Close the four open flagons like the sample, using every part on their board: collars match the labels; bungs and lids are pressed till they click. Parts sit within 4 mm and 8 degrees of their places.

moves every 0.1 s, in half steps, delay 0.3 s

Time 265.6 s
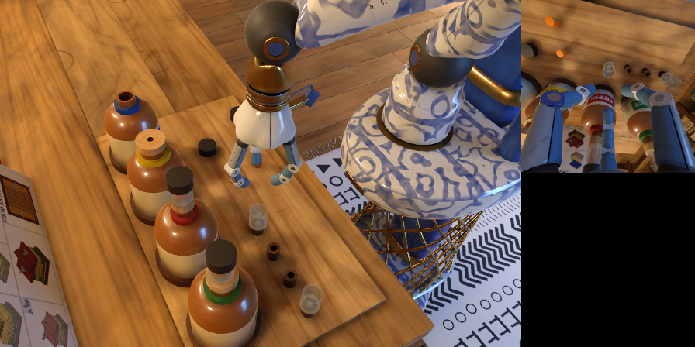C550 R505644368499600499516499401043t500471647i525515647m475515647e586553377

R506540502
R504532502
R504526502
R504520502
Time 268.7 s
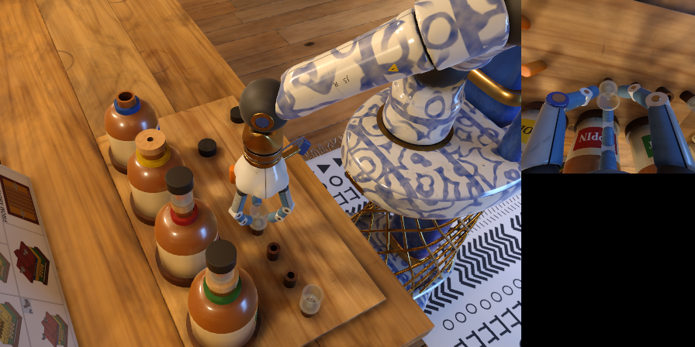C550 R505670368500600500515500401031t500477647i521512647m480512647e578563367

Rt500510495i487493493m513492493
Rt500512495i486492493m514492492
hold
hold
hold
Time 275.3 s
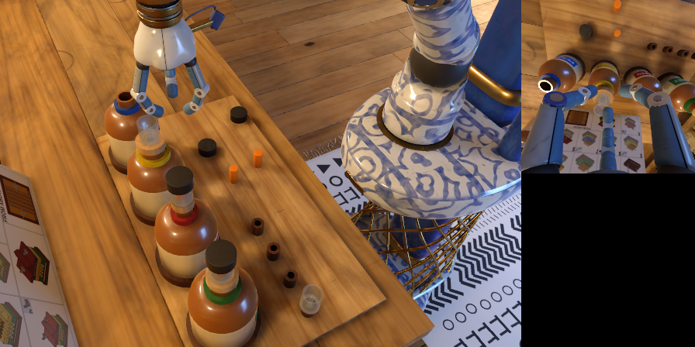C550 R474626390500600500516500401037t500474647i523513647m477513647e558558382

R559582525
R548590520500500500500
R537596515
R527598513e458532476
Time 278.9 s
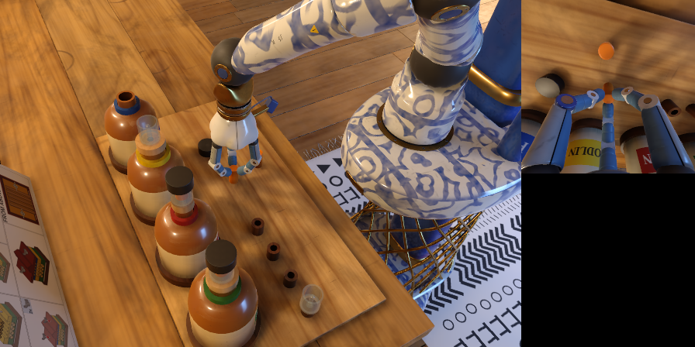C550 R493674399500600500518500402013t500486646i513508647m487507646e558561377

R501460503
R500434500
R498414499
R493402497500496500500
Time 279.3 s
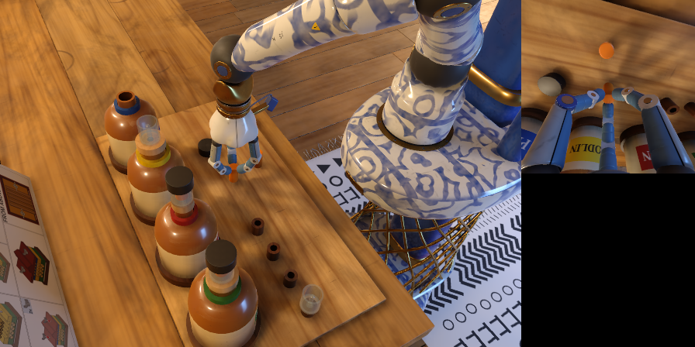C550 R493670399500600500518500402013t500486646i513508647m487507646e559560378

R487398495500494500500
R480398492500492500500
R472400488501492498500
R461406484501492498500
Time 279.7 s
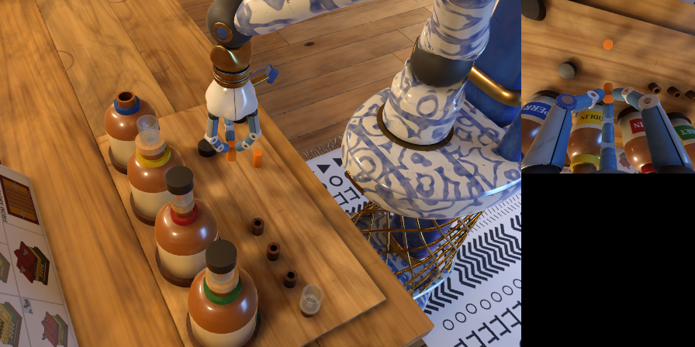C550 R490648397499600500521500402013t500486646i513508647m487507646e567553382

R452414480502492501500
R442422474500492500500
R432430470500492500500
R424442469500492500500
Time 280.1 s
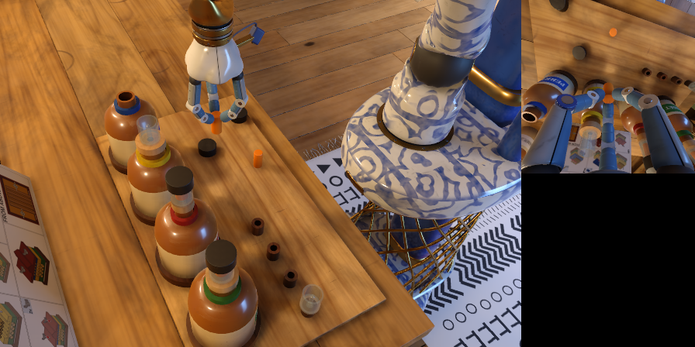C550 R481629394500600500526501404013t500486646i513508647m487507646e566553384

R423450466499492502500
R432468470497492501500
R445488477497492501500
R469508487
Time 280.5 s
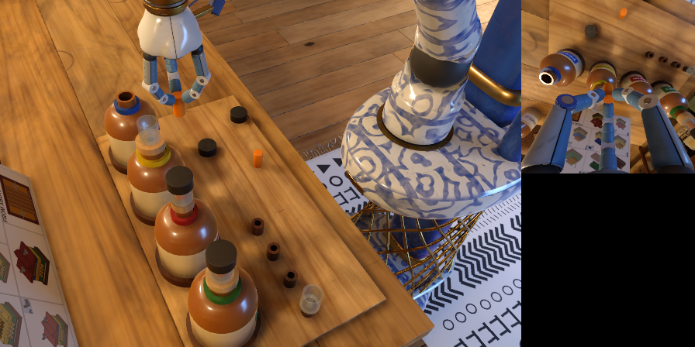C550 R467618387500600501531501405013t500486646i513508647m487507646e552559384

R489518495
R502514501
R504508502
hold
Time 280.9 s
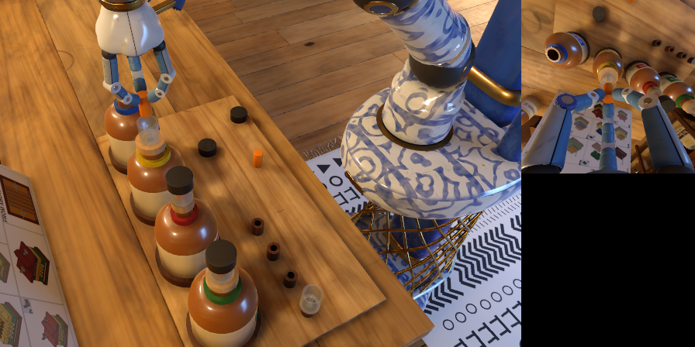C550 R459617384500600501534500406013t500486646i513508647m487507646e543565385

hold
hold
hold
hold
hold
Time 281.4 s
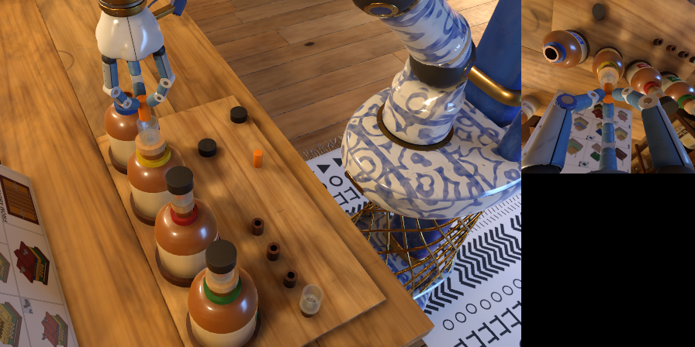C550 R459618384500600500534500406013t500486646i513508647m487507646e543565385

R506502502
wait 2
R506506502499500502500
R507512503498500504500
R507518503
R506520502
R504524502
R504528502
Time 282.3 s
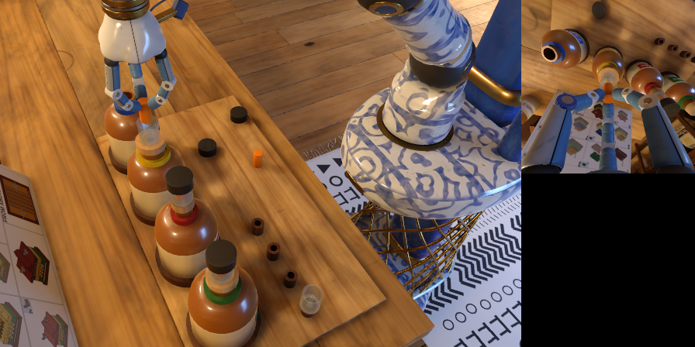C550 R459621384499600499535500406013t500486646i513508647m487507646e545564384

R504526502
R504522502
hold
hold
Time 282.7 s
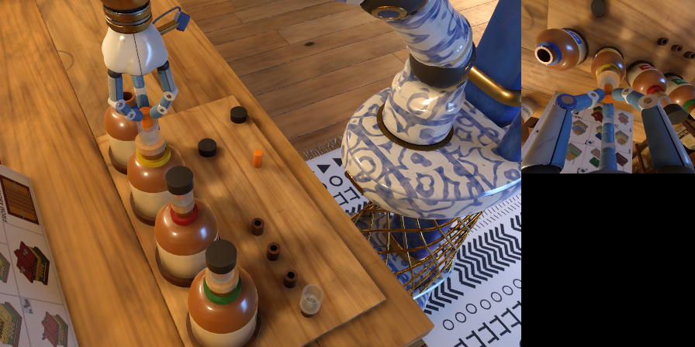C550 R459626384499600499535500406013t500486646i513508647m487507646e545565383

R506500502
hold
Rt500506497i491495495m507495496
R504502502t500502499i497498499m503498499
R504504502t500499500i501500500m499500500
Rt500499500i501501500m499501500
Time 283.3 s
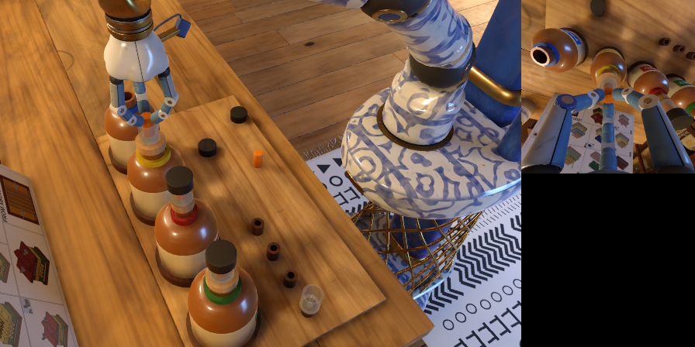C550 R459627384499600499535500406013t500486646i513508647m487507646e545566382

Rt500498500i502501500m499501500
Rt500498500i502501500m498501500
Rt500494500i505503500m495503500
Rt500490500i509505500m491506500
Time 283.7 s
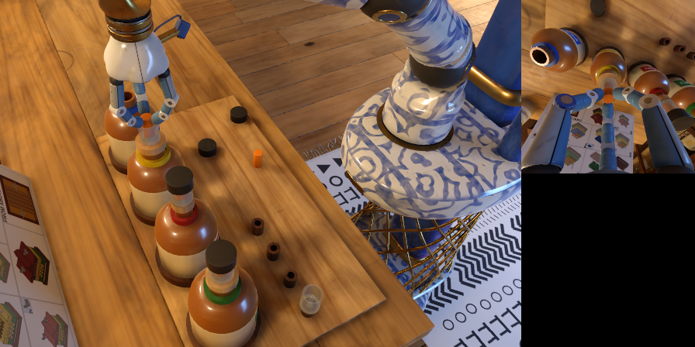C550 R459628384499600499535500406017t500484647i515508647m486508647e545566382

R506498502t500486500i512507500m488507500
R509486510500502500500m490506500
R517472522500506500500
R531474552500508500500
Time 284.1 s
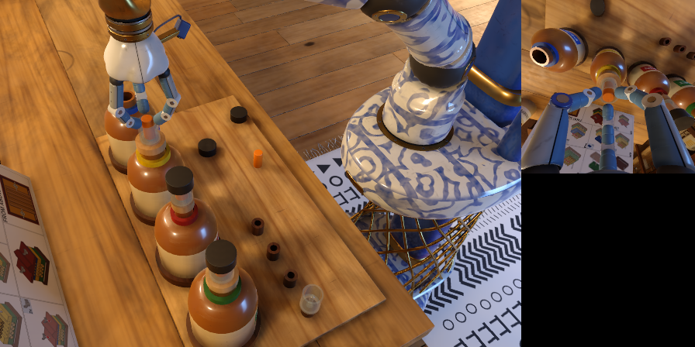C550 R459628384499600499535500406031t500476647i520512647m480512647e545566382

R546484577500508500500
R552498589500508500500
R550510588503508499500
R544528577503508499500
